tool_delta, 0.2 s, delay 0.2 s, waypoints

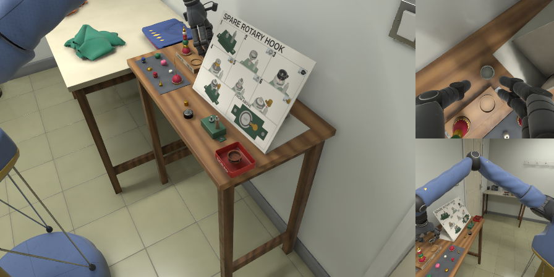R -23 649 1173, 30 95 -10, -22 -3 -98, 57, tips 0 -41 177, 15 39 178, -15 39 178. Base. Camera 738, -3 70 71, 100 4 0

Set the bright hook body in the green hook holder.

R514496519503500495501t500500500i500500500m500500500 B500500500
